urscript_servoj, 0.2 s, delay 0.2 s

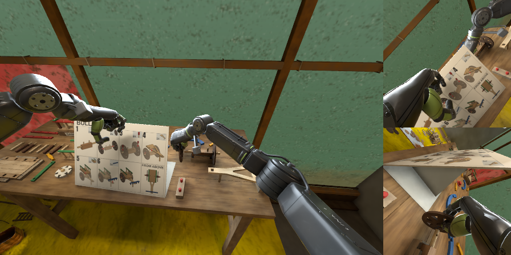R joints 70 1 -65 55 74 -58 -52, 602 106 93, 34 0 -94, 0 100 0, 0, tips 16 39 124, 25 53 125, 6 55 125, -10 43 56, -22 42 51. L joints 83 74 -58 115 85 -78 21, 453 307 274, 1 0 -100, -94 34 -1, 21, tips 16 -22 106, 17 -72 108, 6 -43 74, -10 -40 66, -21 -39 59. Torso joints 394. Base. Camera 109 9 581, 81 7 -58, 8 -100 0
servoj([1.2268, 0.0122, -1.1375, 0.9615, 1.2846, -1.0133, -0.9058]) # right
rq_move(254) # right
set_thumb([0.016, 0.039, 0.124]) # right
set_index([0.025, 0.053, 0.125]) # right
set_middle([0.006, 0.055, 0.125]) # right
set_ring([-0.010, 0.043, 0.056]) # right
set_little([-0.022, 0.042, 0.051]) # right
servoj([1.4471, 1.2902, -1.0200, 1.9998, 1.4859, -1.3677, 0.3620]) # left
rq_move(199) # left
set_thumb([0.016, -0.022, 0.106]) # left
set_index([0.017, -0.072, 0.108]) # left
set_middle([0.006, -0.043, 0.074]) # left
set_ring([-0.010, -0.040, 0.066]) # left
set_little([-0.021, -0.039, 0.059]) # left
set_torso([0.394])
set_base([0.000, 0.000, 0.0000])

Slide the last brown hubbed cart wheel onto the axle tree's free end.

servoj([1.2141, 0.0387, -1.1345, 0.9861, 1.2849, -1.0138, -0.9110]) # right
rq_move(255) # right
set_thumb([0.020, 0.063, 0.113]) # right
set_index([0.021, 0.040, 0.119]) # right
set_middle([0.005, 0.043, 0.119]) # right
set_ring([-0.011, 0.043, 0.056]) # right
set_little([-0.021, 0.041, 0.052]) # right
rq_move(198) # left
set_thumb([0.017, -0.021, 0.107]) # left
set_middle([0.006, -0.044, 0.073]) # left
set_ring([-0.010, -0.040, 0.065]) # left
set_little([-0.021, -0.039, 0.060]) # left
set_base([0.000, 0.000, 0.0002])
